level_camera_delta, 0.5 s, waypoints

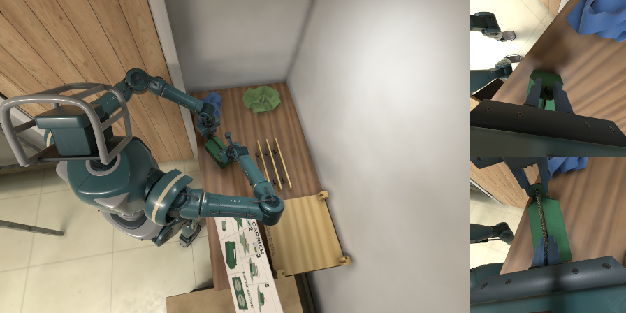R -17 1073 513, -36 81 45, 78 0 63, 4. L -92 1072 606, -2 100 0, 77 1 64, 24. Base. Camera 1179, 4 91 41, 100 -4 0

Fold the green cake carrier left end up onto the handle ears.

R500500500500500500516 L501500498500500500518 B500500500
